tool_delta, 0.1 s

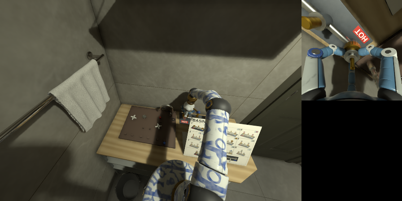R 319 760 588, -1 100 0, -100 -1 -9, 34, tips 0 -26 132, 22 13 132, -21 12 132. Base. Camera 833, 0 71 71, 100 0 0

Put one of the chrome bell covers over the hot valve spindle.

R500499500t500499500i501500500
